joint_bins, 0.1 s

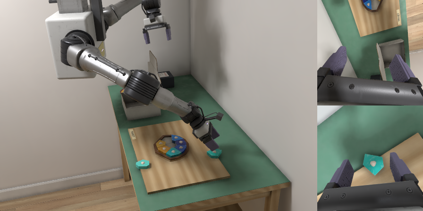R joints 80 43 -122 92 28 -46 -81, 600 -295 82, 61 -9 -79, -15 -99 -1, 79. L joints 116 27 -93 125 -75 71 -5, 369 10 456, 13 -24 -96, -96 20 -18, 94. Torso joints 513. Base. Camera 437 -1509 877, -5 89 -45, 100 3 -5

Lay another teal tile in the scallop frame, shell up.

126 126 128 124 127 130 128 215 128 128 128 128 128 128 128 255 128 128 128 128
